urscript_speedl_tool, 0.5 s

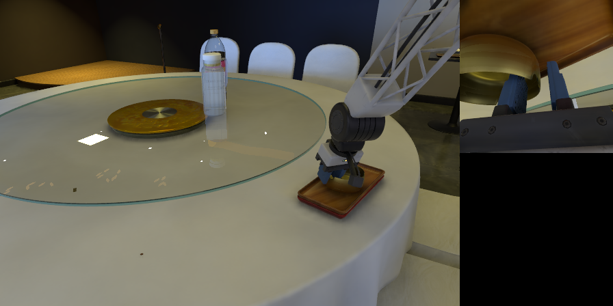R 260 432 739, -12 94 33, -96 -3 -28, 28. Camera 490, -1 44 90, 100 3 0

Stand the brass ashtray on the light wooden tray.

speedl(in_tool([-0.001, 0.001, -0.144, 0.00, 0.00, 0.00]), a=5)
rq_move(69)
